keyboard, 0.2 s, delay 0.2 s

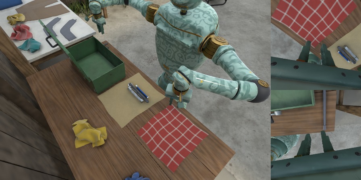R -290 699 1103, 1 100 -1, -72 1 69, 28. L 186 665 396, 2 100 0, -93 1 37, 28. Base. Camera 863, -2 81 59, 100 2 0

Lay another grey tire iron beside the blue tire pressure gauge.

R> a6 f29 w2 e2
